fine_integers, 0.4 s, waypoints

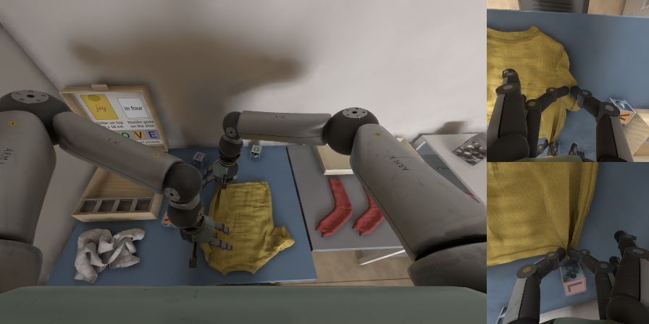R 523 87 862, 0 20 -98, -4 98 20, 0, tips 0 -11 144, 23 78 145, 0 6 144, -23 78 145. L 291 129 895, -1 1 -100, 0 100 1, 0, tips 0 12 144, 23 -84 143, 0 -5 144, -23 -78 145. Base. Head 0 52. Camera 131 2 1508, 61 0 -79, 0 -100 0
52289,8737,86204,-699,31213,3206,0,0,-1133,14386,2303,7803,14459,0,592,14397,-2303,7759,14505,29067,12867,89530,46,-31353,-83,0,0,1239,14374,2303,-8421,14299,0,-522,14368,-2303,-7778,14481,0,0,0,4,9087

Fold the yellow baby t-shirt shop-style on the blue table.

52298,8315,86573,-696,31169,3679,0,0,-232,13977,2303,7781,14458,0,-506,13852,-2303,7809,14509,29123,11335,90405,44,-31347,-87,0,0,363,14022,2303,-8907,13974,0,543,13890,-2303,-7741,14497,-3,-2,-4,4,9102
